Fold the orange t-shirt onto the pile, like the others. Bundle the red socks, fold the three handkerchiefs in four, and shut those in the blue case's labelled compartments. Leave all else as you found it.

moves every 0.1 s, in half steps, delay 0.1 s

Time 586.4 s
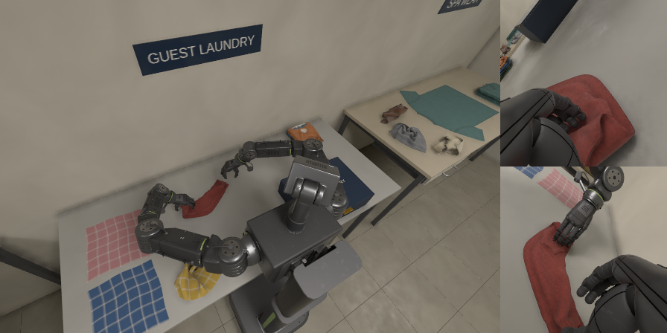C550 R486739432500600500401500484037t513515605i518564605m503564605r489565602l477566592e583691437 L427772400503600506403504477069t513502604i517420606m503420605r489420602l477422590e424699331

L501506498504500489500
hold
hold
hold
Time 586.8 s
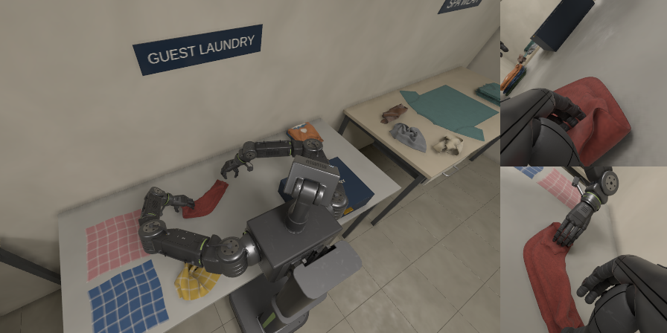C550 R486739432500600500401500484037t513515605i518564605m503564605r489565602l477566592e583691437 L427773400510599508403512477069t513502604i517420606m503420605r489420602l477422590e425701332

hold
L505500499t500494500i500504500m500505500r500505500l500506501
L507502500
L509502501499500497500i500504500m500505500r500505500l500505501
L509502501t500494500i500504500m500505500r500505500l499502499
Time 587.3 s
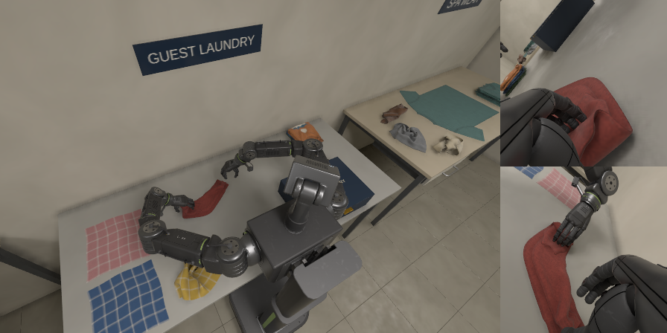C550 R486739432500600500401500484037t513515605i518564605m503564605r489565602l477566592e583691437 L427774400510599508403511477063t513499604i517423606m503424605r489424602l478429593e424701332

L512502500500500496500t500493501i500504500m500505500r500505500
L512502500i500504500m500505500r500505500
L512502500501500494500t500493501i500504500m500505500r500505500l500502499
L509504501t501495500i500504500m500505500r500505500l500505500
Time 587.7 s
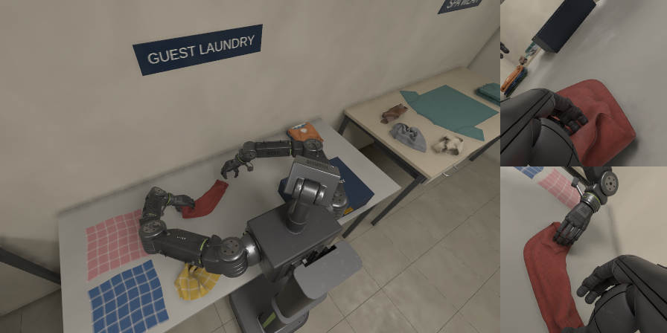C550 R486739432500600500401500484037t513515605i518564605m503564605r489565602l477566592e583691437 L429773400512599508404513477055t512497605i517428606m503430605r490430602l477430592e425702332

L509504501501500494500i500504500m500505500r500505500l500506500
L511504502501500494500i500504500m500505500r500505500l500506500
L512504500502500492500t501494500i500505500m500505500r500505500l500505500
L512504500502500492500t501493501i500505500m500505500r500505500l500505500
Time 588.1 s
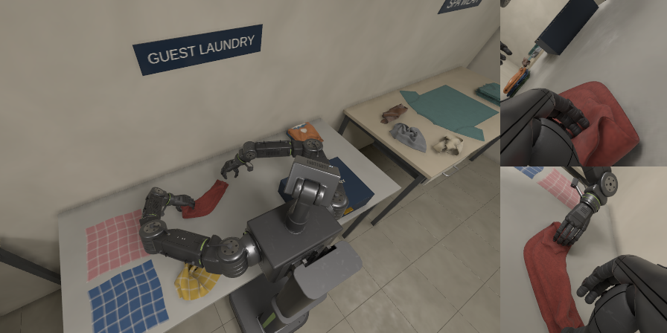C550 R486739432500600500401500484037t513515605i518564605m503564605r489565602l477566592e583691437 L430773401514599509404516477050t512497604i517433606m503436605r490436602l477438592e425702332

L512506500503500490500i500505500m500505500r500505500l500505500
L512506500503500490500t501493501i500506500m500505500r500505500l500505500
L512508500503500488500t501494500i500506500m500506500r500505500l500505500
L511508502503500488500t501494500i500506500m500506500r500505500l500505500
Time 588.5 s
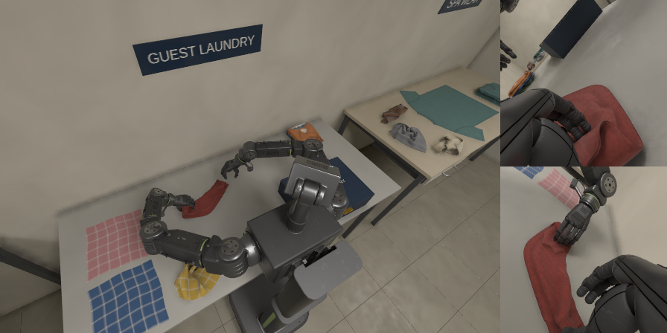C550 R486739432500600500401500484037t513515605i518564605m503564605r489565602l477566592e583691437 L431773401518598510405520477046t512498604i517439606m503441606r490441602l477443592e425703332

L511510502504500486500i500506500m500506500r500505500l500505500
L513510501503500483500t501492501i500506500m500506500r500505500l500505500
L512512500504500481500t501492501i500506500m500506500r500505500l500505500
L513512501505502480500i500506500m500506500r500505500l500505500
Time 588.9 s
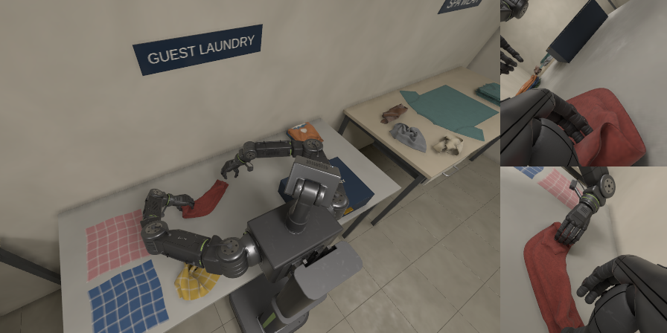C550 R486739432500600500401500484037t513515605i518564605m503564605r489565602l477566592e583691437 L432772401525596512407527477039t511499604i517447606m503449606r490448602l476450592e426705333

L513514501t502492501i500506500m500506500r500505500l501505500
L516514500503502488500t501493500i500506499m500506499r500505500l501505500
Li500507499m500506499r500505500l500505500
Li500506500m500506500r500505500l500505500
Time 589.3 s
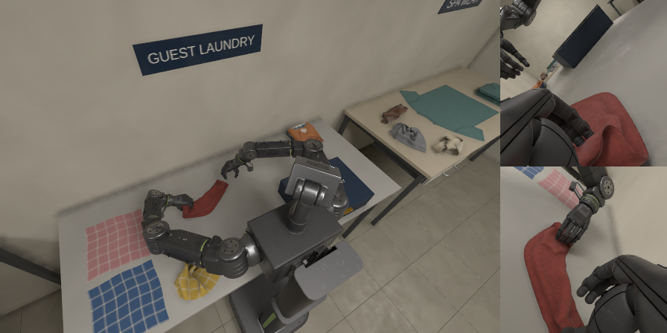C550 R486739432500600500401500484037t513515605i518564605m503564605r489565602l477566592e583691437 L433772401529595513408532477030t511497604i517454605m503456605r490454602l477456592e426706334

Lt502491500m500505500r500506500l500505500
L510514499t502488500i500505499m500505500r500506500
Lt502488501i500505499
Lt502488501
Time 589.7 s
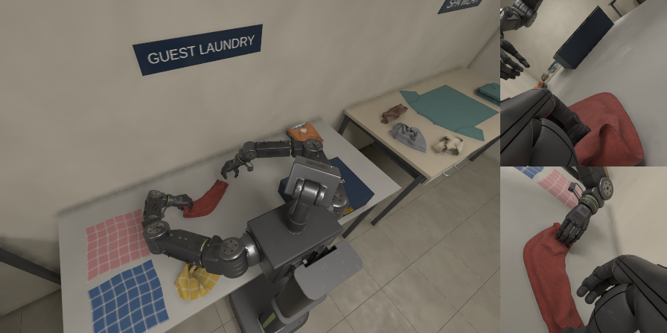C550 R486739432500600500401500484037t513515605i518564605m503564605r489565602l477566592e583691437 L433772401530594513408533478014t511488604i517460605m503462605r489460603l477460592e427707334

L507510500t502490501
Lt502490500
Lt501490500
Lt501494500i500499501
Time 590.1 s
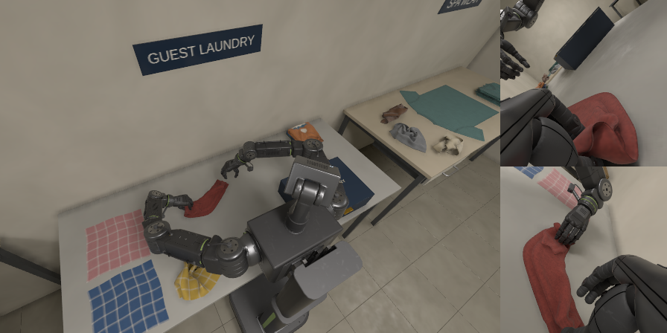C550 R486739432500600500401500484037t513515605i518564605m503564605r489565602l477566592e583691437 L433773401531594513408533478006t511480605i517462604m503462606r489461603l477461592e427707334

Lt503478494i499509496m501505497
Lt506462483i497518490m502510494
Lt508453471i496525484m502514491
Lr500501499
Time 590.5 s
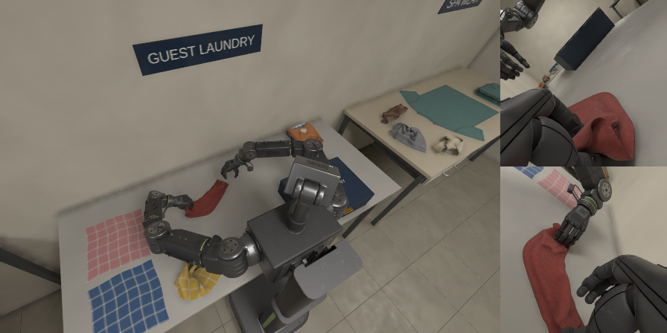C550 R486739432500600500401500484037t513515605i518564605m503564605r489565602l477566592e583691437 L434773402532594513409534478002t511476605i518461604m503462606r489460603l477461592e427707334

Lt508454471
hold
Lt508454471
hold
R505500499500502500500 L504502498499500502500
R515498502500504500500 L505494499496498507500
R529498503500506500500 L510484499494496515500e486470488
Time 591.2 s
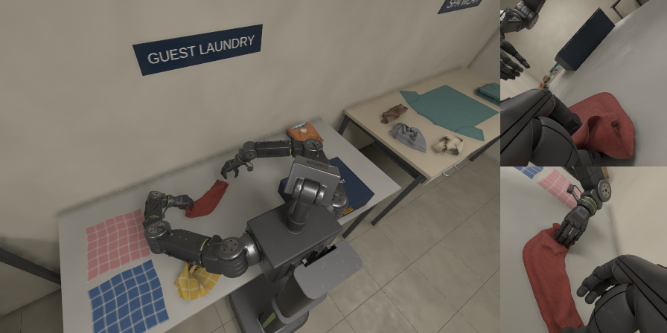C550 R486739432500600500401500485037t513515605i518564605m503564605r489565602l477566592e583691437 L434773402532594513409534478002t512475604i518461605m503461606r489460602l477461592e427708334

R545496505500510500500 L515470502491494523500
R558494508500514500500 L520460505490490529500
R564494509500516500500 L527456509489486531500
R564494509500514500500 L530456513488482532500
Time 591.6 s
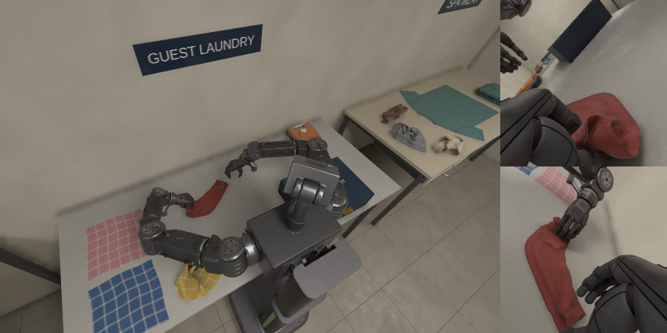C550 R494739433500600500400500492037t513515605i518564605m503564605r489565602l477566592e593690437 L436769402518598509406519472002t511475604i518461605m503461606r489460602l477461592e423698329

R559496509500514500500 L532462516487478530500
R555496509498514499500 L532466521488474528500
R553496508500512500500 L535472523488474525500
R553496508500512500500 L534474525488472525500e503452527
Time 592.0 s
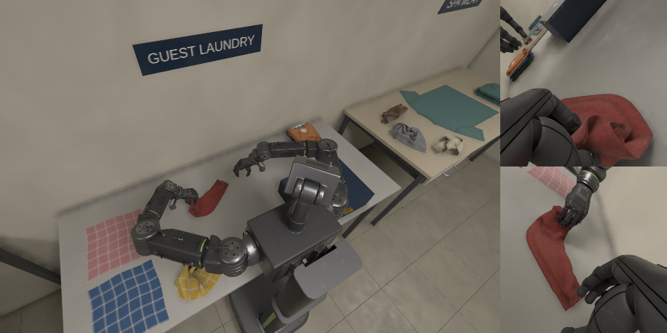C550 R504738435500600500400500500037t513515605i518564605m503564605r489565602l477566592e603690436 L440762405498600503409500459002t511475604i518461605m503461606r489460602l477461592e422690328

R552496507500512500500e550492490 L534480525487472522500
R550496506499512497500 L533484526485472521500
R548496505499512497500 L534486529484472520500
R545498505500510500500 L534490529484470520500
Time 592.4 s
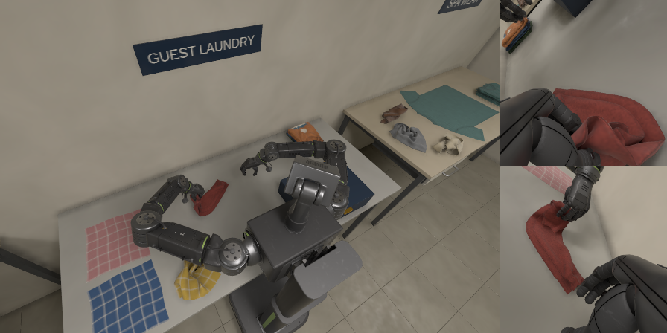C550 R512738436499600500400499507037t513515605i518564605m503564605r489565602l477566592e610689434 L445759409486599494417485446002t511475604i518461604m503461606r489460602l477461592e423684333

R543496506500510500500 L534496529484470520500
R536496505500508500500 L533500531482470519500
R533496503500508500500 L531504530480472518500
R527498502500506500500 L529506530480472518500
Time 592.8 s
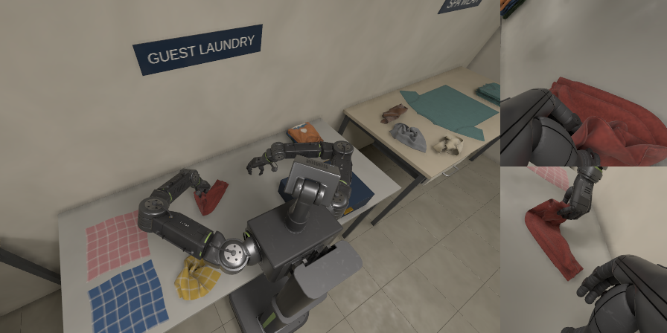C550 R519737437500600500401500513037t513515605i518564605m503564605r489565602l477566592e617688432 L450759414477595480430469435002t510475604i518461604m503461606r489460602l477461592e427678344

L528512528478472517500
L527516529477474519500
L523524527476476518500
L522528526474478517500e557536570
